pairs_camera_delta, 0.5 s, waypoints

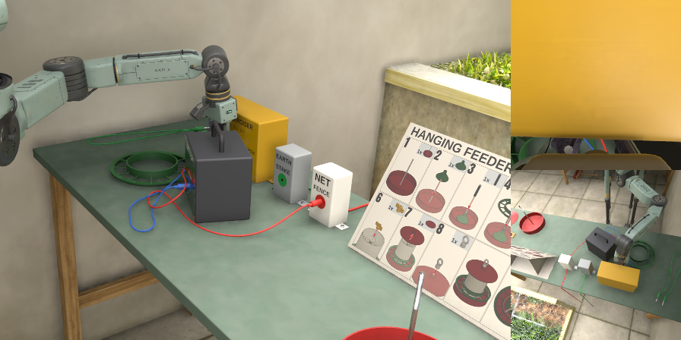R -86 -59 1658, 7 87 49, 62 35 -70, 13. Base. Camera 1465, 5 -91 -40

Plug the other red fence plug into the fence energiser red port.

position x=+0 y=+0 z=+0 rotation rx=-0.3 ry=+0.4 rz=-0.3 grip=+17 | base forward=+0 left=+0 turn_left=+0.0
